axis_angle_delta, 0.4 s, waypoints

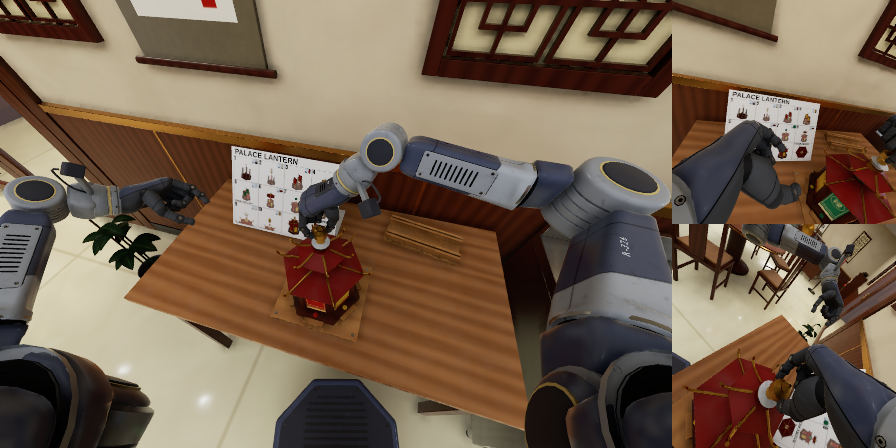R 435 41 320, 1 0 -100, 0 100 0, 12, tips 5 29 125, 24 65 125, 6 45 69, -10 41 62, -22 40 56. L 488 334 332, -11 -78 -61, -99 14 0, 33, tips 15 -14 124, 15 -80 125, 6 -43 74, -10 -40 66, -21 -39 59. Base. Camera 111 2 739, 64 0 -77, 1 -100 0

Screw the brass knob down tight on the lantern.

right position: 0.0 0.0 0.0; rotation: -0.32 -0.64 -0.70 0.1; gripper: 0.0; thumb: 1.3 1.2 -0.3; index: -0.7 -1.0 -0.3; middle: 0.0 0.0 0.0; ring: 0.0 0.0 0.0; little: 0.1 0.0 -0.1
left position: 0.0 0.0 0.0; gripper: 3.3; thumb: 0.0 0.0 0.0; index: 0.0 0.1 0.0; middle: 0.0 0.0 -0.1; little: 0.0 0.0 0.0
base: 0.0 0.0 0.0
